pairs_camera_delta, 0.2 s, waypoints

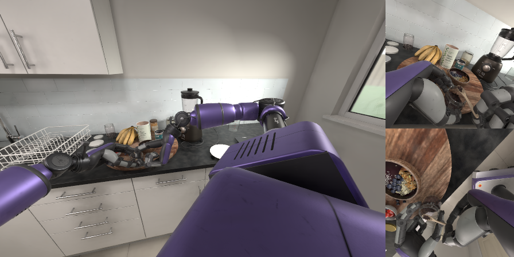R -310 168 704, -95 27 -17, 22 94 24, 0, tips 30 71 195, 32 93 198, 12 79 110, -17 75 98, -39 74 89. L -362 186 789, 77 39 51, 36 39 -85, 74, tips 26 -30 218, 41 -131 220, 11 -129 219, -17 -75 98, -39 -74 89. Camera 569, 1 -91 -41

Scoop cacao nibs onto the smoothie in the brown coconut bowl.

R: position x=+1 y=-11 z=+5 rotation rx=-0.5 ry=+0.8 rz=+0.1 thumb thumb_x=+4 thumb_y=+16 thumb_z=-7 index index_x=+2 index_y=-13 index_z=-7 middle middle_x=+0 middle_y=+0 middle_z=+0 ring ring_x=+0 ring_y=+0 ring_z=-1 little little_x=+1 little_y=+0 little_z=+0 | L: position x=+0 y=+1 z=+1 rotation rx=+0.1 ry=-0.1 rz=+0.1 grip=-15 thumb thumb_x=+1 thumb_y=-16 thumb_z=-2 index index_x=-1 index_y=+9 index_z=-1 middle middle_x=+0 middle_y=+7 middle_z=-2 ring ring_x=-1 ring_y=+0 ring_z=+0 little little_x=+1 little_y=+0 little_z=+0
